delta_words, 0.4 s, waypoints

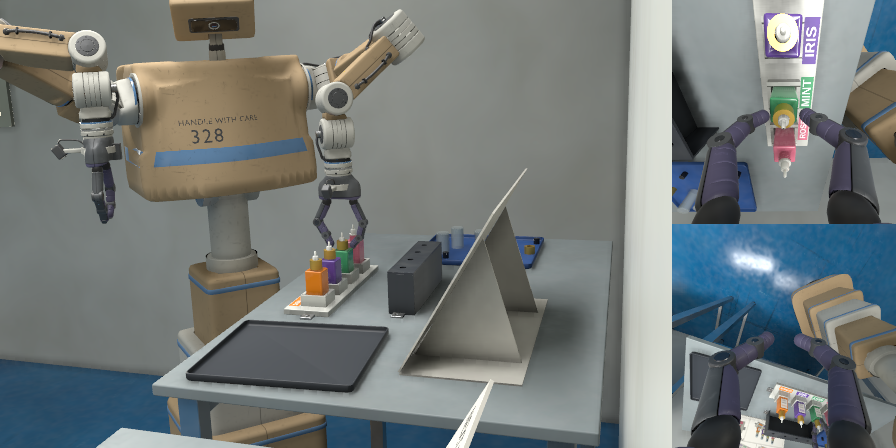R -458 286 1503, 0 100 0, -4 0 100, 23, tips 0 -20 146, 0 20 146. L -7 407 1677, 0 100 0, -95 0 31, 35, tips 0 26 146, 0 -25 146. Base. Camera 1357, -1 21 98, 100 5 0

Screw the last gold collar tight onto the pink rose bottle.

R left 1 tipaway 0 close 1i500500500 L right 9 up 34 away 4 open 1t500500500i500500500 B500500499
